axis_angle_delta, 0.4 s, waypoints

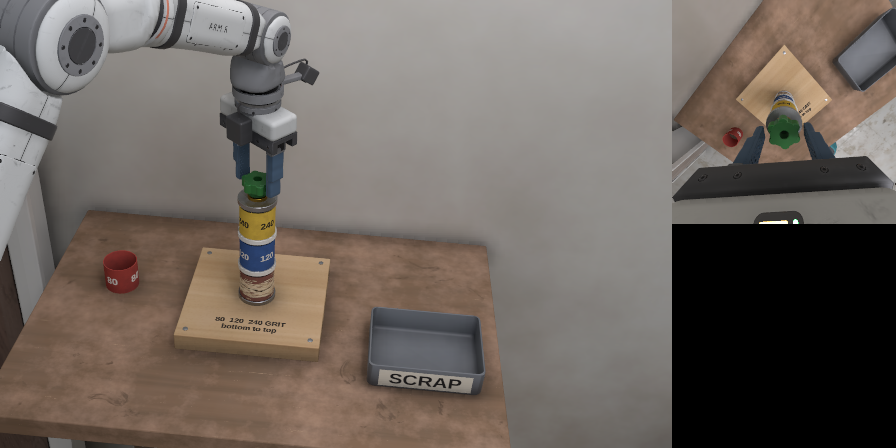R 601 -267 1029, 0 0 -100, -65 -76 0, 55. Camera -427 -406 1695, 81 2 -58, 6 -100 6

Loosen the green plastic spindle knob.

position: 0.0 0.0 0.0; rotation: 0.02 -0.01 -1.00 24.5
